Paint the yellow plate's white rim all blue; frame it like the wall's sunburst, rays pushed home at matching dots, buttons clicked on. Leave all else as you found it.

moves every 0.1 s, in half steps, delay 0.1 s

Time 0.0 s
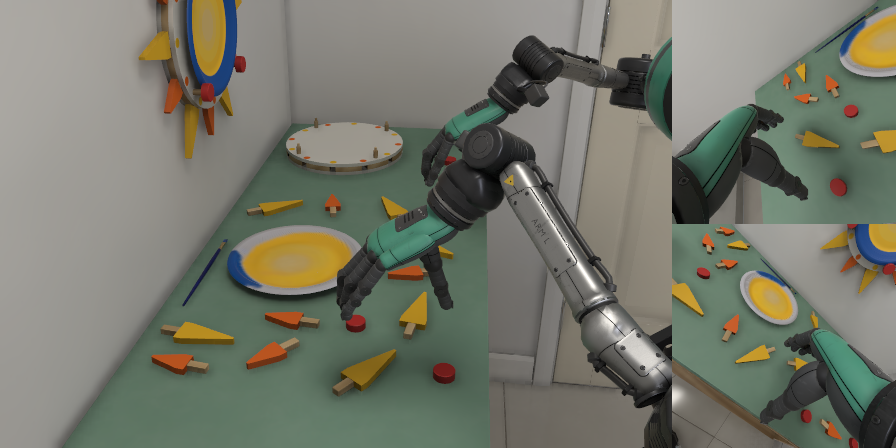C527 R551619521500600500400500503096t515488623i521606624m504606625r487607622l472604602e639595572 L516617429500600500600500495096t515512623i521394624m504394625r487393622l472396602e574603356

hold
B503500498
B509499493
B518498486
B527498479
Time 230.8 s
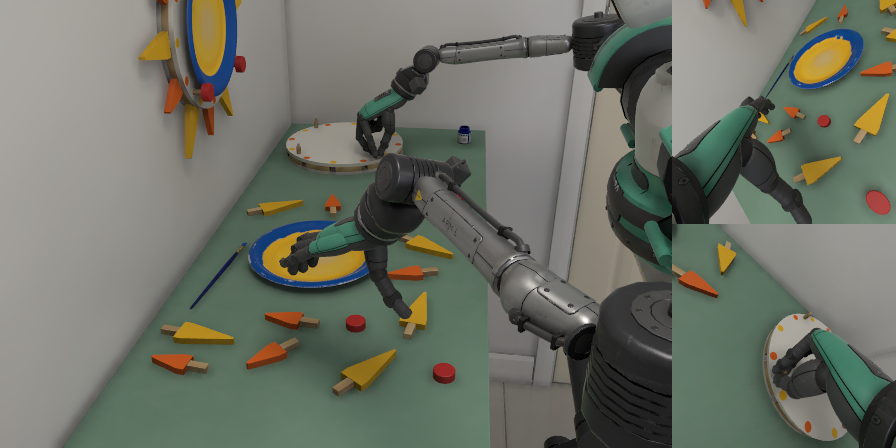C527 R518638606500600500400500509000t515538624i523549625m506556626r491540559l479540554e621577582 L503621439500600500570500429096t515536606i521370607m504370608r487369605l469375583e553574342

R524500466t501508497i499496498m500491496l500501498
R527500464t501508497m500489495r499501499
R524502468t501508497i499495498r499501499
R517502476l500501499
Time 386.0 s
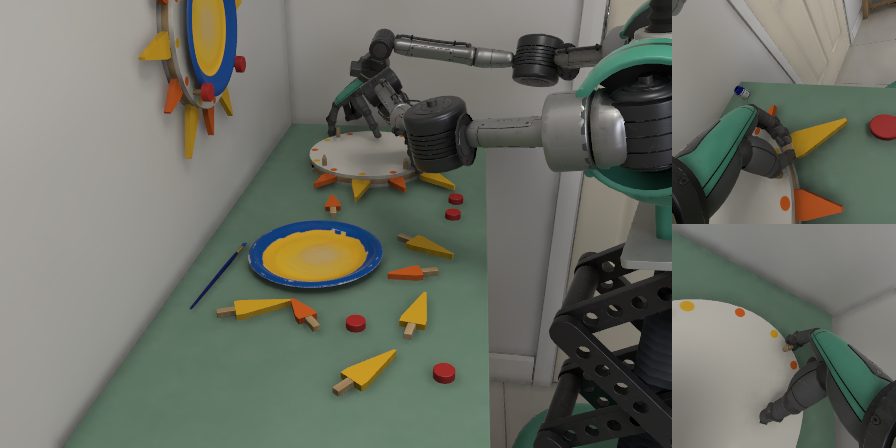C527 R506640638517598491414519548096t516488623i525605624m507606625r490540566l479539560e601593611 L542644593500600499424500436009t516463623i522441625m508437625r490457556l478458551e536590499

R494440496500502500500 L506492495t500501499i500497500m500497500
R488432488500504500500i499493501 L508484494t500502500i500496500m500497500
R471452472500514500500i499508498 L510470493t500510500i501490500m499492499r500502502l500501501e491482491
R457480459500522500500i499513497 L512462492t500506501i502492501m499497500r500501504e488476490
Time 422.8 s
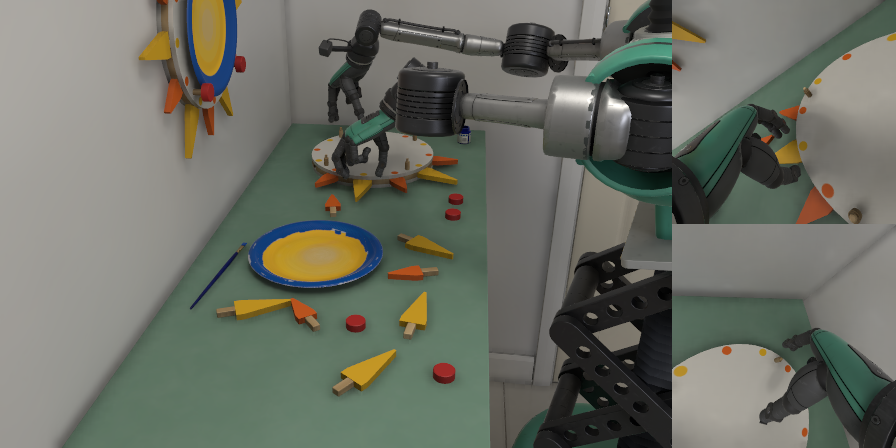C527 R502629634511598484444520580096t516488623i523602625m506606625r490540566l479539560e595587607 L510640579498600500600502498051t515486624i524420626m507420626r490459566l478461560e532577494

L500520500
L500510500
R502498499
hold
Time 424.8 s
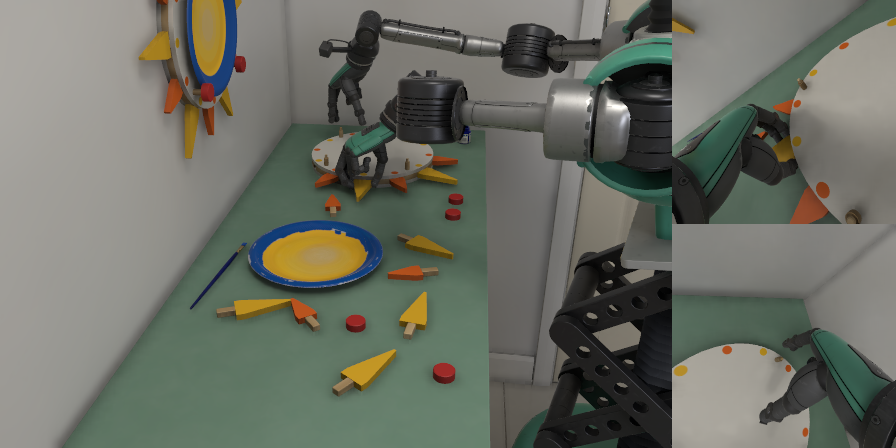C527 R502630634511598484444520580096t516488623i523603625m506606625r490540566l479539560e595587607 L510644579498600500600502497031t515476624i524430625m506431625r490460562l479461556e532579494

R501546497
R504534494e506510504 Lr500499497l500499498
R505522493
R509508491
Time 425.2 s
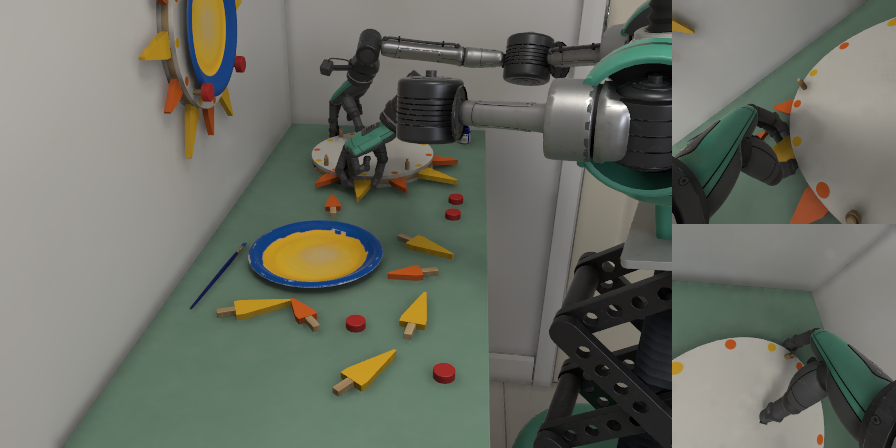C527 R503640633511598484444520580096t516488623i523603625m506606625r490540566l479539560e596591606 L510644579498600500600502498031t515476624i525430625m506431625r490460559l479460554e532579494

R511502490500502500500 L501500502t503471490i497517495r499499498l500499498
R517500498500508500500i500502499 L492498511500508500500e502492504
R522500509500518500500 L482498522500518500500
R528500524500528500500 L469498533500528500500
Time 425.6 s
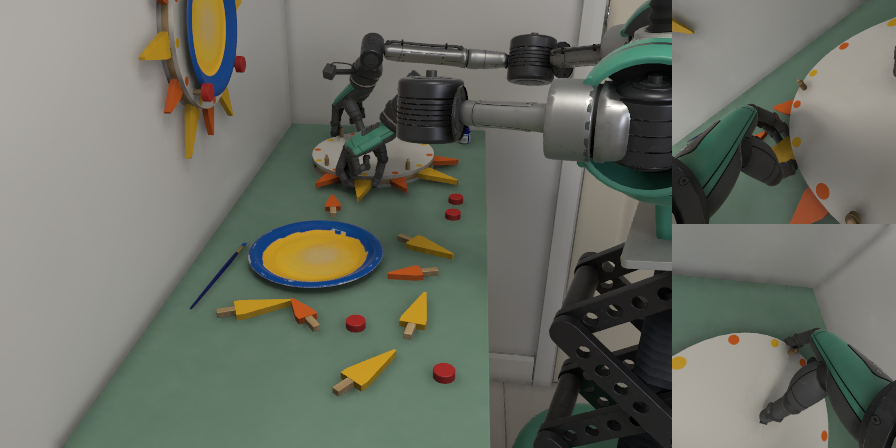C527 R504641632511598484445519581096t516488623i524607624m506607625r490540566l479539560e598592608 L510645580498600500600502496031t514477624i524431625m505431625r490458557l478459552e532579495

R531502532499536498500i499498501 L459498543503534501500t507469490i499514496m501513495r500498499l500499499
R531504527499540498500i498497501m500498500 L451498542503538501500
R528502517497540499500 L451498535503540501500
R529502508497540499500i498495502 L451500533503540501500t510467490i498512497m500511496
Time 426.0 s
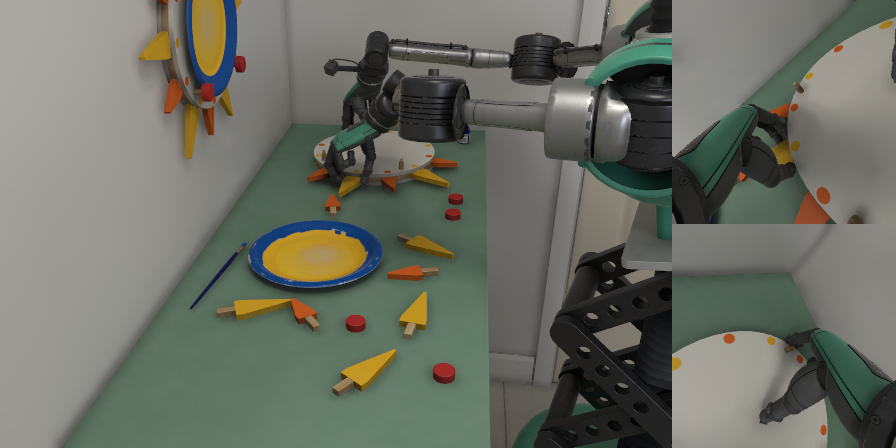C527 R510641637507598482464519591096t516488623i525610623m506609625r490540566l479539560e600593610 L503644586499600500597501475031t511480624i524434625m506433625r490457556l478458551e532579495

R529502504499540498500i498493503m500495501 L453500532503540501500
R524502499499534498500i498492503m500494501 L460498528502534504500
R516502497499526498500i497490504m499493502 L469498522502524504500
R509502496i497489504m499492502 L483498515504514503500
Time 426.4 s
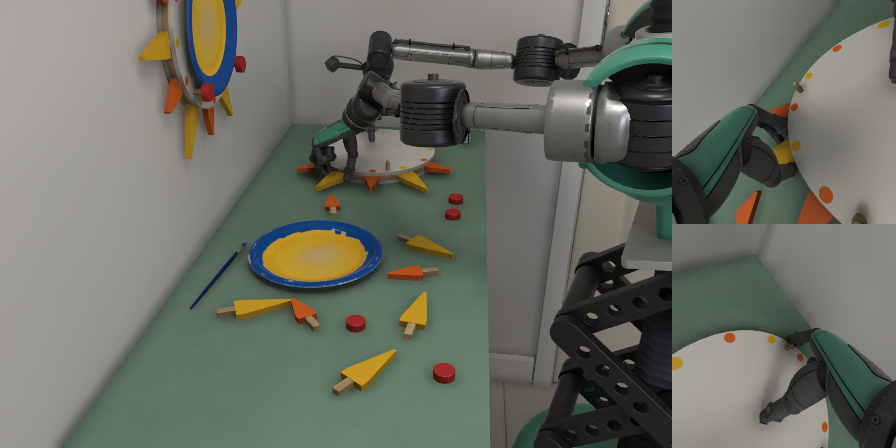C527 R515641639502598481489519598096t516488623i525611622m507610624r490540566l479539560e602593611 L495644592499600500587501450031t512480624i523434625m507434625r490457556l478458550e533581496

Ri497488504m499492502 L491500509503506501500
R501502493497502499500i498488504m500492501 L496500506
R500502491i498488504m500492501 Lt510466489
hold
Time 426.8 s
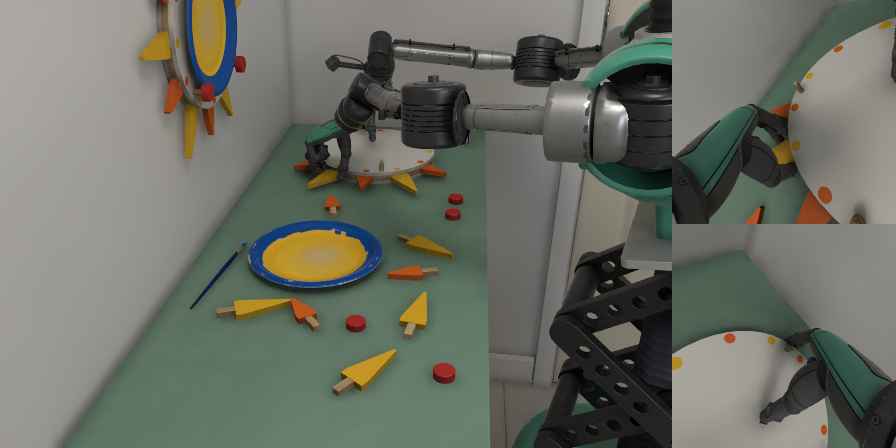C527 R516641640501598481495519598096t516488623i523609623m506608625r490540566l479539560e602594611 L493644594498600501583502445031t512480624i523434625m507434625r490457556l478458550e533582497

Ri498488504
Ri499487504m501492501
hold
Lt511466489m499511496
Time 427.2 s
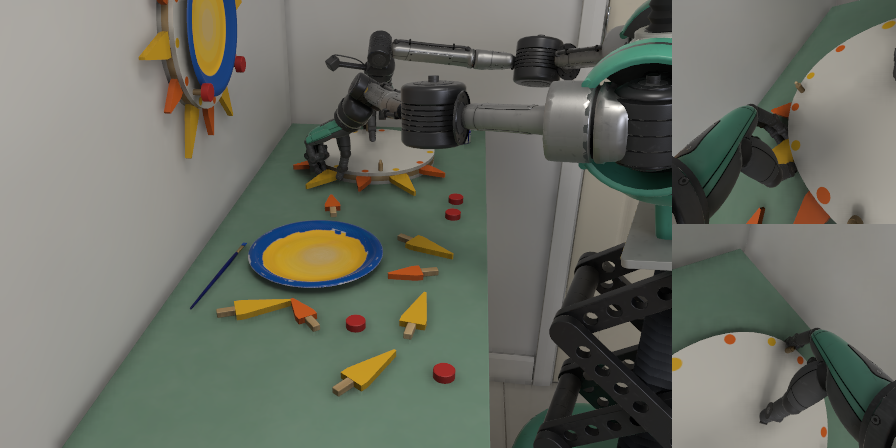C527 R516641640501598481496519598096t516488623i522607624m505606625r490540566l479539560e602594611 L493644594498600501583502445031t512480624i523434625m507433625r490457556l478458550e533582497

hold
Ri501489503m501495501
hold
Rm502496501 Lt512467489
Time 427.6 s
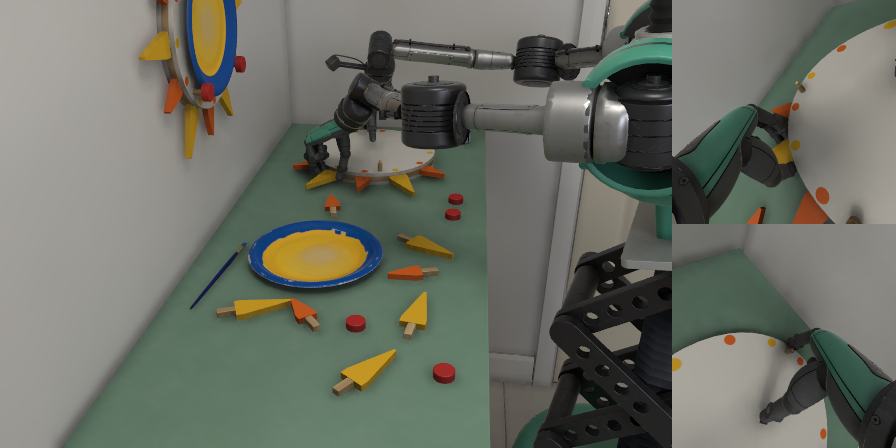C527 R516641640501598481496519598096t516488623i522605624m506605625r490540566l479539560e602594611 L493644594498600501583502445031t512479624i523434625m506433625r490457556l478458550e533582497

Ri501490503
Rm502497500
Rm501497500
Ri501490503 L504500505
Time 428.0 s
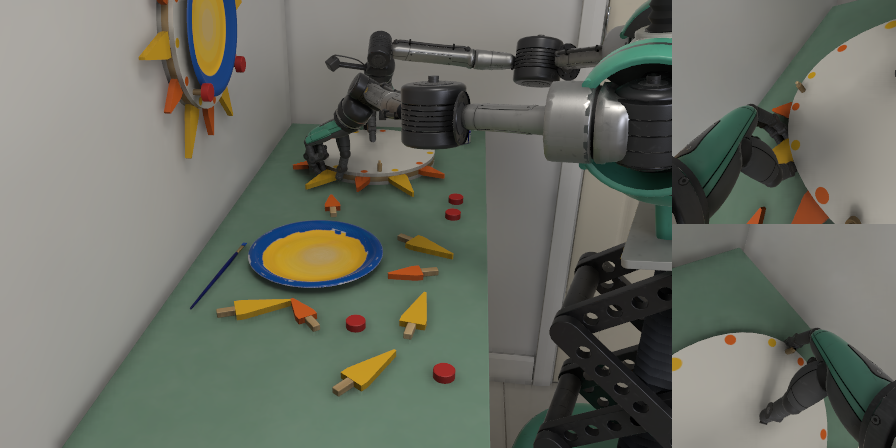C527 R516641640501598481496519598096t516488623i523605624m507605626r490540566l479539560e602594611 L493644593498600501583502445031t513479624i523433625m506433625r490457556l478458550e533582497

Lt513466489i498513496
Rm500498500
Ri501491502
Ri501492502m500499500
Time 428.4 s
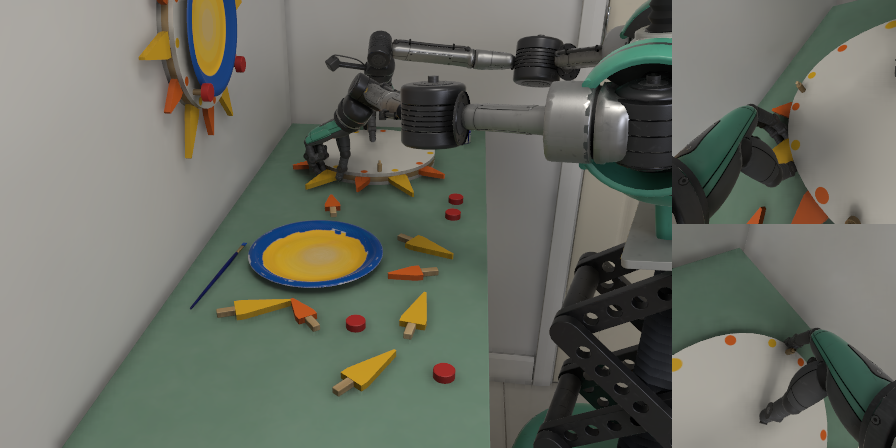C527 R516641640501598481496519598096t516488623i523605625m507605625r490540566l479539560e602594611 L493644593498600501583502445031t513479624i523433625m506433625r490457556l478458550e533582497

hold
Rm499499500
hold
Ri501493502m499500501
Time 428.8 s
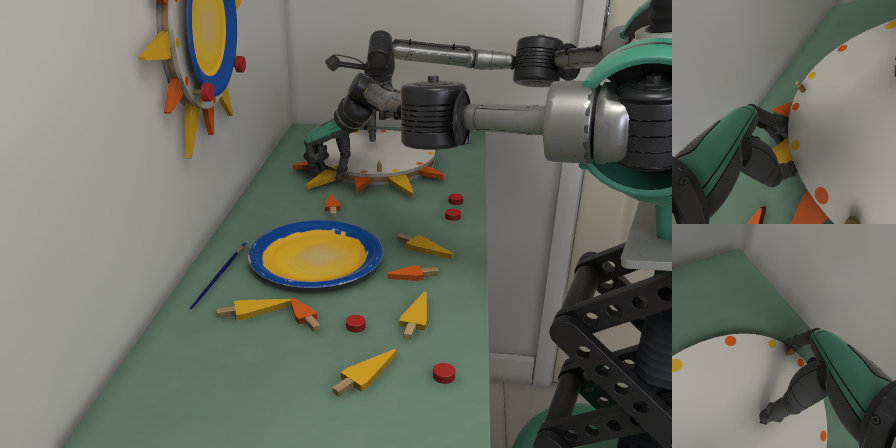C527 R516640640501598481496519598096t516488623i523604625m507605625r490540566l479539560e602594611 L493644593498600501583502445031t513479624i523433625m506433625r490457556l478458550e533582496

Ri502494502
Rm500501500
hold
Ri501494501m500501499
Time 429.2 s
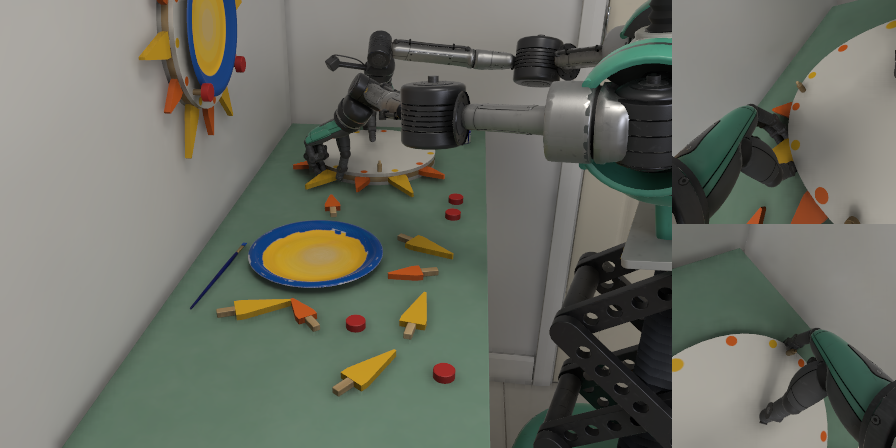C527 R516641640501598481496519598096t516488623i524604625m506605626r490540566l479539560e602594611 L493644593498600501583502444031t514479624i523433625m506433625r490457556l478458550e533582496

hold
Ri500494501
hold
hold
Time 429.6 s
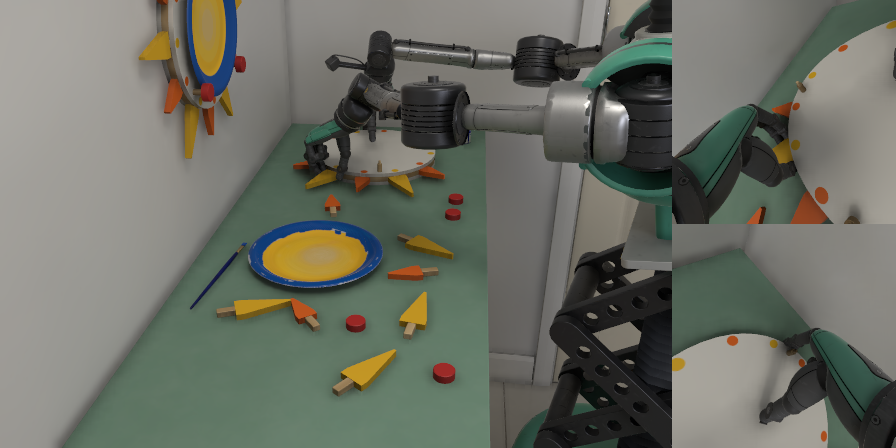C527 R516640640501598481496519598096t516488623i524605625m506606625r490540566l479539560e602594611 L493644593498600501583502444031t514479624i523433625m506433625r490457556l478458550e533582497

hold
Lt513466489
Ri500495501
Ri501496500
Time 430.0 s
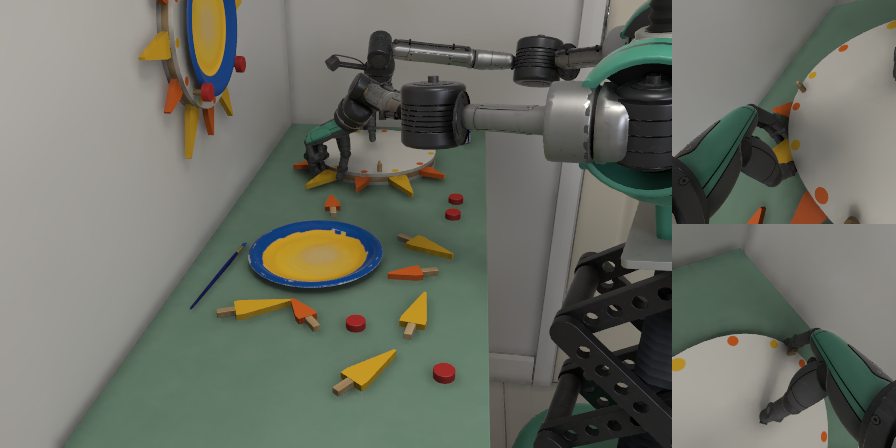C527 R516640640501598481496519598096t516488623i524605625m506606625r490540566l479539560e602594611 L493644593498600501583502444031t514479624i523433625m506433625r490457556l478458550e533582497

hold
Ri501498500
Ri501498500
Ri501499500
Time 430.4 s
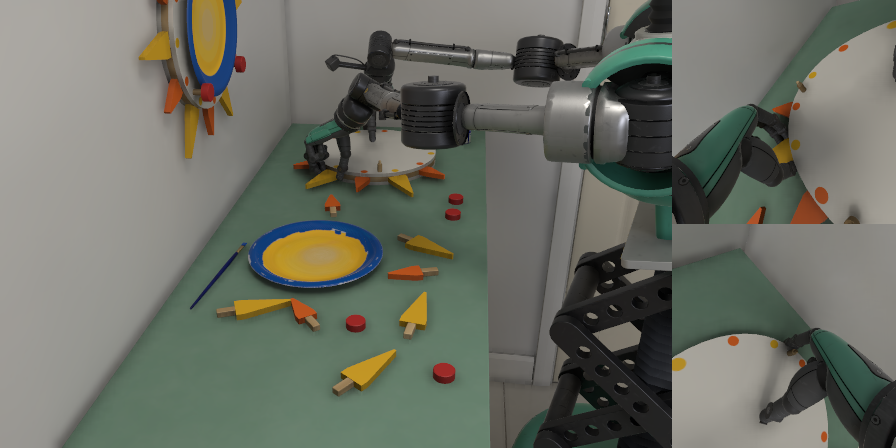C527 R516640640501598481496519598096t516488623i524605624m506606625r490540566l479539560e602594611 L493644593498600501583502444031t514479624i523433625m506433625r490457556l478458550e533582497

Ri501499500
hold
Ri501500499
hold
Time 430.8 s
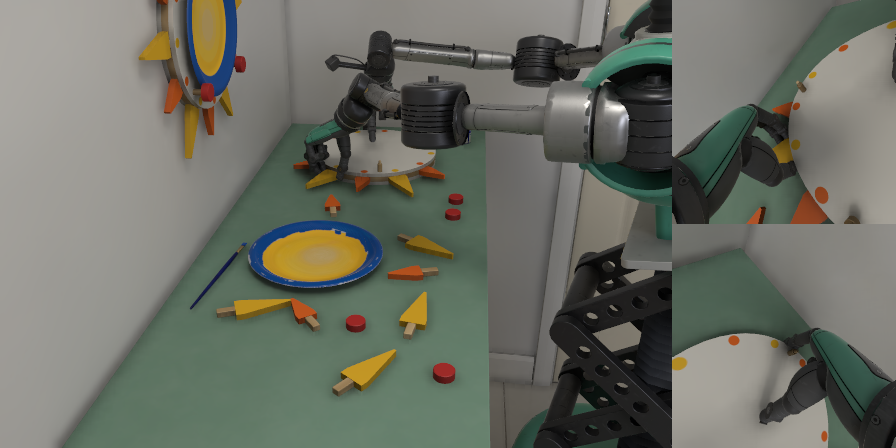C527 R516641639501598481496519598096t516488623i524606624m506607625r490540566l479539560e602594611 L493644593498600501583502444031t515479624i523433625m506433625r490457556l478458550e533582497

hold
Rm501499501
Ri502500499
Rm501498501
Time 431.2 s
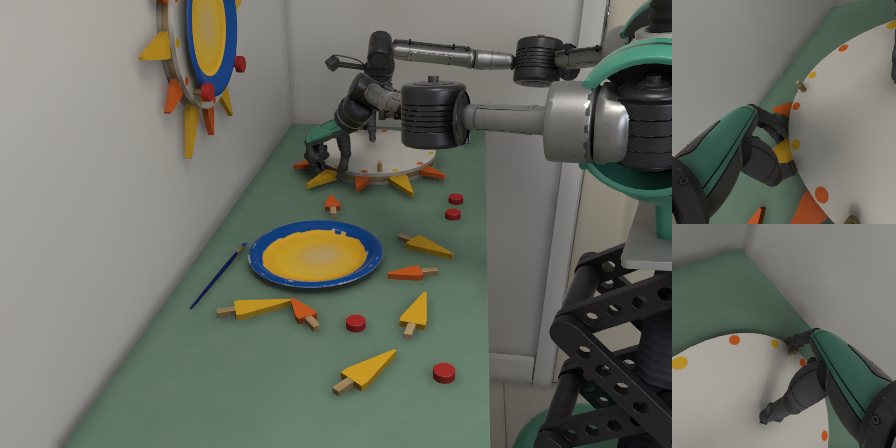C527 R516641639501598481496519598096t516488623i524607624m506608625r490540566l479539560e602594611 L493644594498600501583502444031t515479624i523433625m506433625r490457556l478458550e533582497

hold
Ri501500499
hold
Rm500497500 L502500504
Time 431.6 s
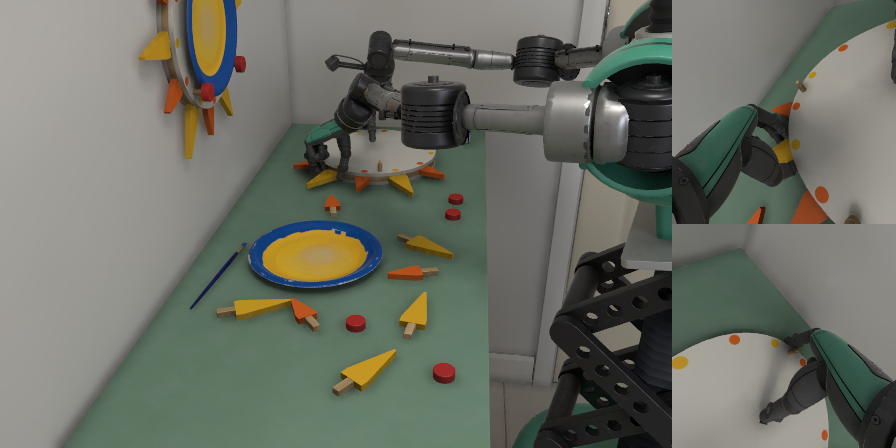C527 R516641639501598481496519598096t516488623i525608623m507608625r490540566l479539560e602594611 L493644594498600501583502444031t515479624i523433625m506433625r490457556l478458550e533582497

Ri500500499
Rm500496500
Rm500496501
hold
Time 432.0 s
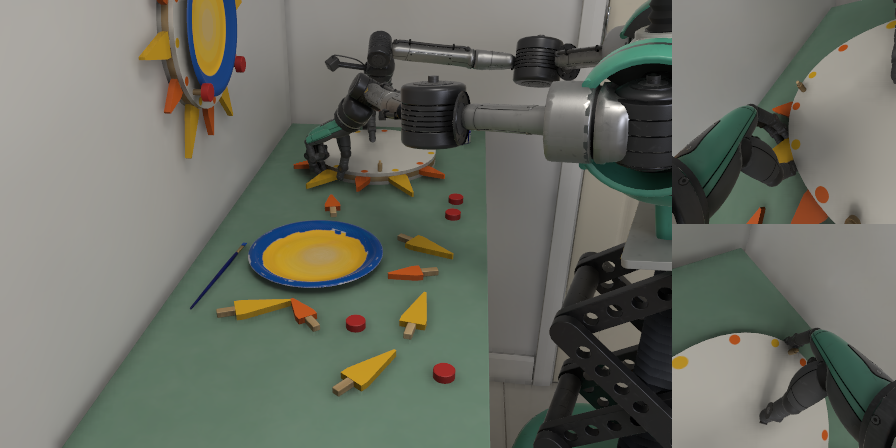C527 R516641639501598481496519598096t516488623i524608623m506608625r490540566l479539560e602594611 L493644594498600501583502444031t515479624i523433625m506433625r490457556l478458550e533582497

Ri500501499m500496501
Rm500495501
hold
hold
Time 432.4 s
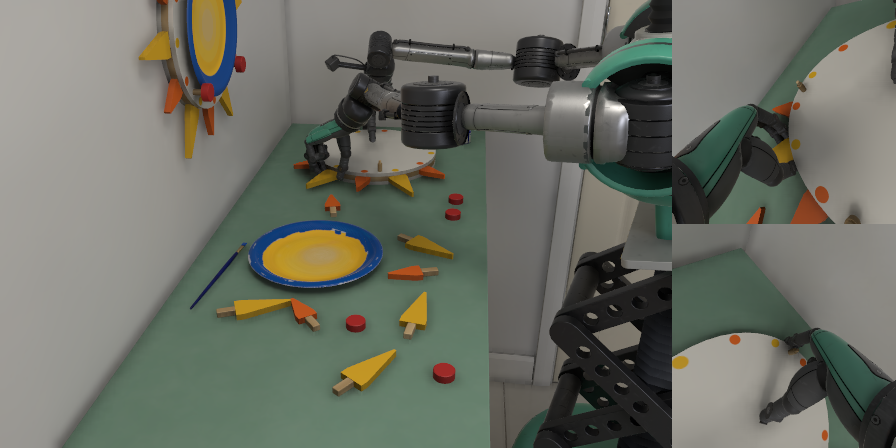C527 R516641639501598481496519598096t516488623i524608623m506608625r490540566l479539560e602594611 L493644594498600501583502444031t515479624i523433625m506433625r490457556l478458550e533582497

hold
hold
Ri501501499m500494501
hold
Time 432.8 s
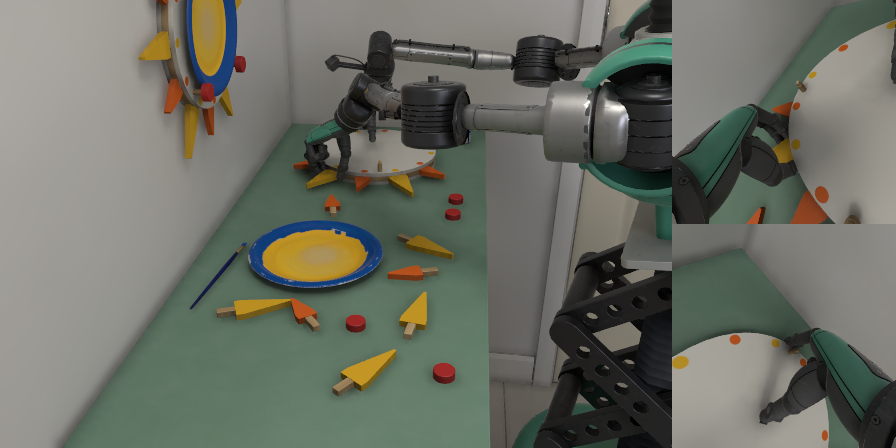C527 R516641639501598481496519598096t516488623i524608623m506607625r490540566l479539560e602594611 L493644594498600501583502444031t515479624i523433625m506433625r490457556l478458550e533582497

hold
Ri501501499m501494501
Ri501501499
Rm501493501
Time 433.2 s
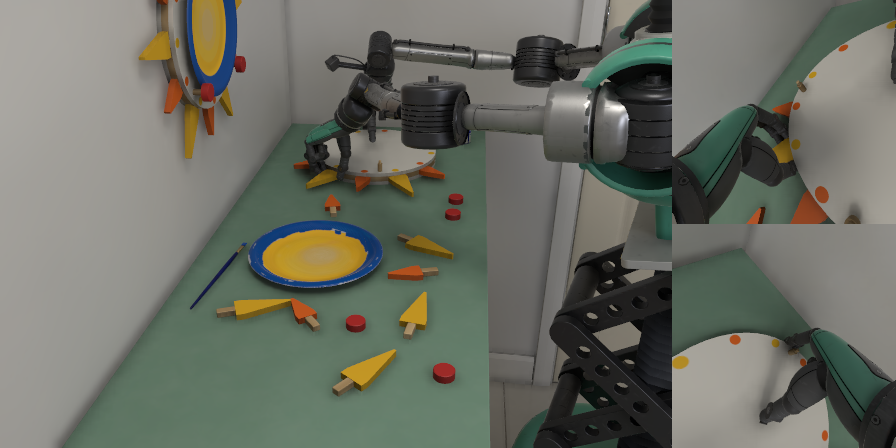C527 R516641639501598481496519598096t516488623i524608623m506607625r490540566l479539560e602594611 L493644594498600501583502444031t515479624i523433625m506433625r490457556l478458550e533582497

hold
hold
hold
hold
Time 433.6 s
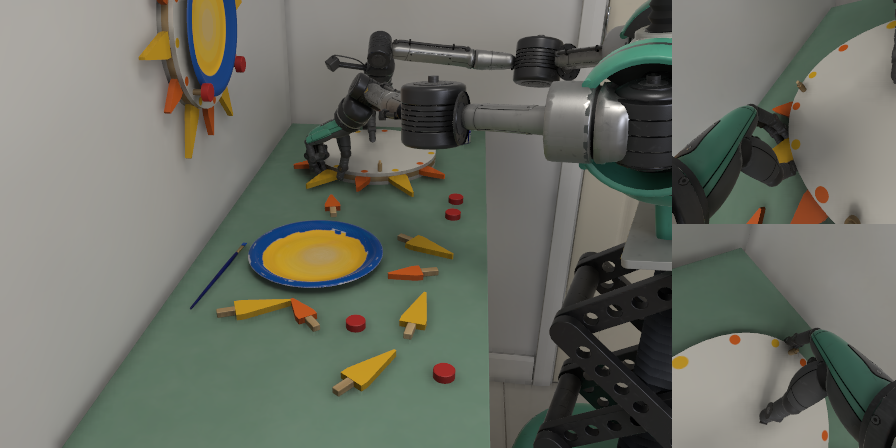C527 R516641639501598481496519598096t516488623i524608623m506607625r490540566l479539560e602594611 L493644594498600501583502444031t515479624i523433625m506433625r490457556l478458550e533582497

hold
hold
Rm500493501
hold
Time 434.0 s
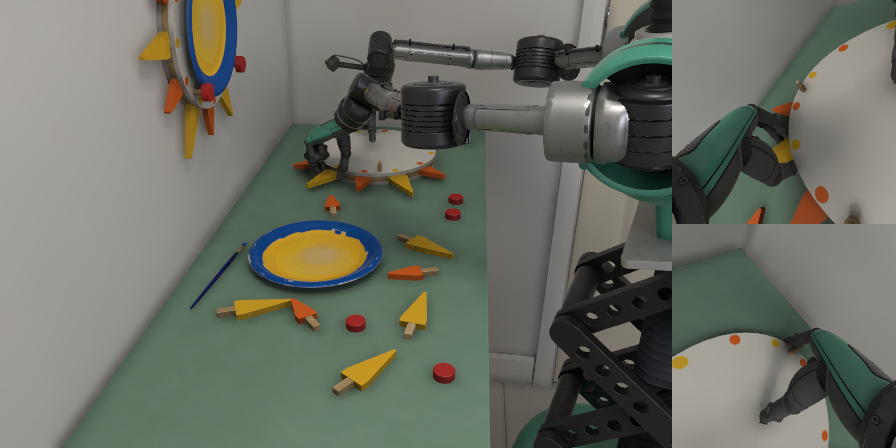C527 R516641639501598481496519598096t516488623i524608623m506607625r490540566l479539560e602594611 L493644594498600501583502444031t515479624i523433625m506433625r490457556l478458550e533582497

hold
Rm501492501
hold
hold
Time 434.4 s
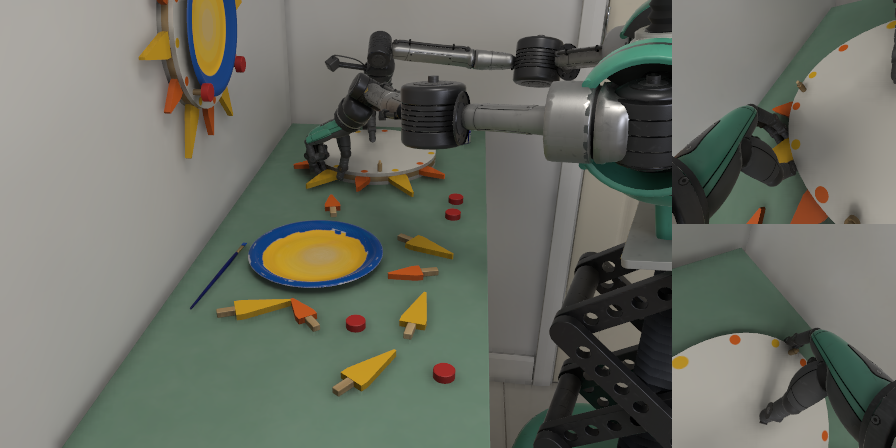C527 R516641639501598481496519598096t516488623i524608623m506607625r490540566l479539560e602594611 L493644594498600501583502444031t515479624i523433625m506433625r490457556l478458550e533582497

hold
hold
hold
hold
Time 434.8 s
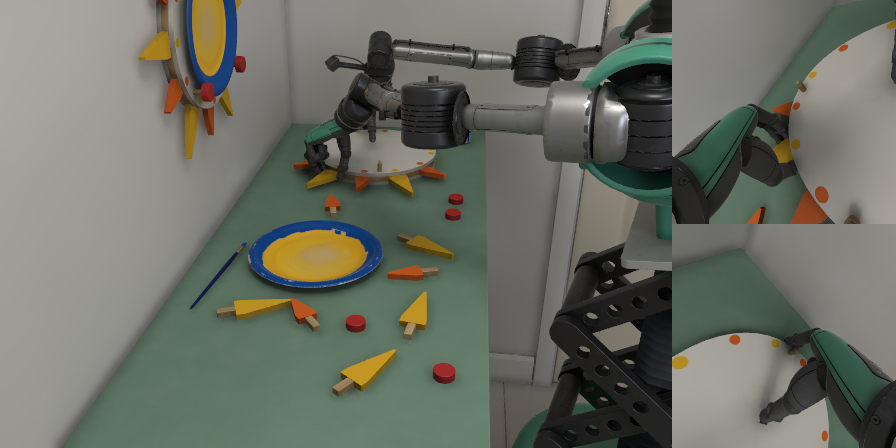C527 R516641639501598481496519598096t516488623i524608623m506607625r490540566l479539560e602594611 L493644594498600501583502444031t515479624i523433625m506433625r490457556l478458550e533582497

Ri500502498
hold
Lt510466488i499514496m499511496
hold
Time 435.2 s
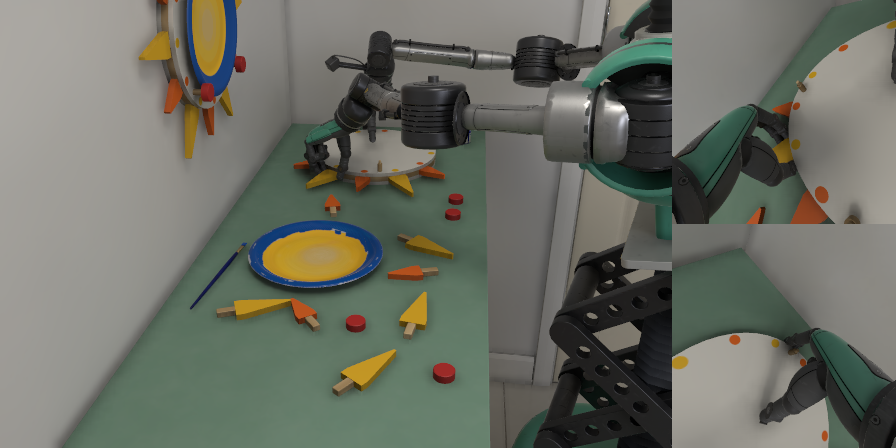C527 R516641639501598481496519598096t516488623i524608623m506607625r490540566l479539560e602594611 L493644594498600501583502444031t515479624i523433625m506433625r490457556l478458550e533582497

Rm500492502
hold
hold
hold
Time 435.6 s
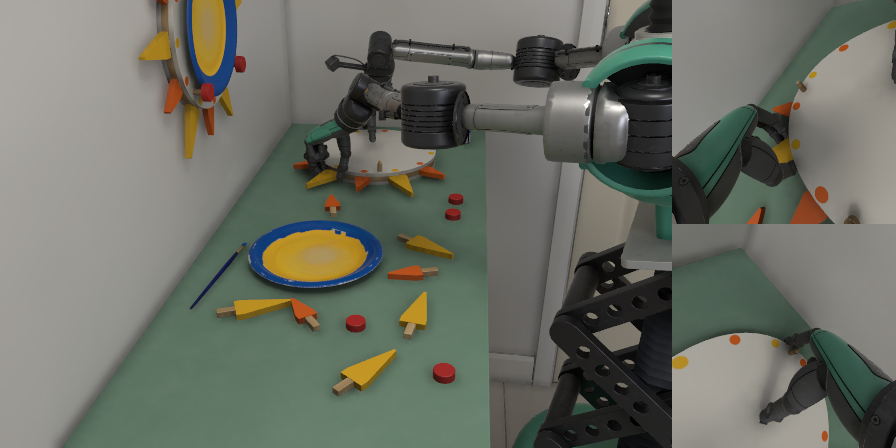C527 R516641639501598481496519598096t516488623i524608623m506607626r490540566l479539560e602594611 L493644594498600501583502444031t515479624i524433625m506433625r490457556l478458550e533582497

hold
Rm501492501
hold
hold
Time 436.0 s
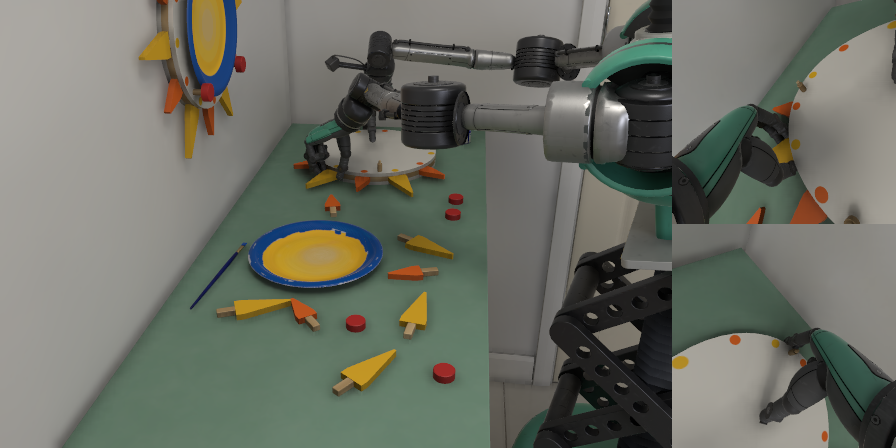C527 R516641639501598481496519598096t516488623i524608623m506606626r490540566l479539560e602594611 L493644594498600501583502444031t515479624i524433625m506432625r490457556l478458550e533582497

hold
hold
hold
Rm501492500
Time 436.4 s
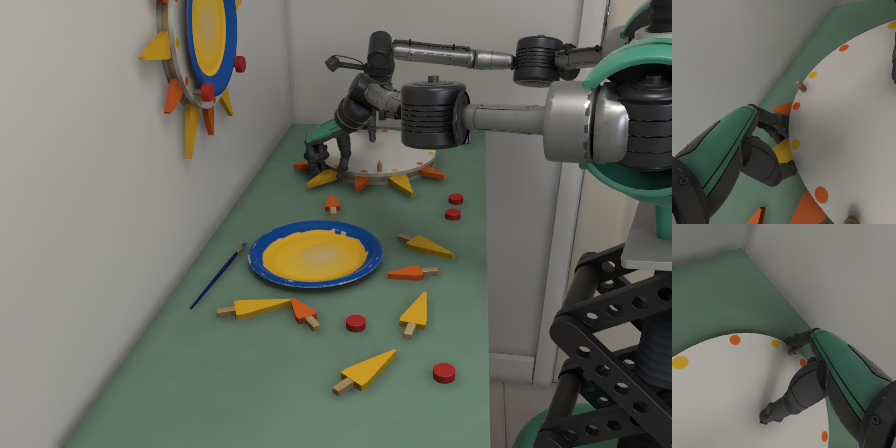C527 R516641639501598481496519598096t516488623i524608623m506606626r490540566l479539560e602594611 L493644594498600501583502444031t515479624i524433625m506432625r490457556l478458550e533582497

hold
hold
hold
hold
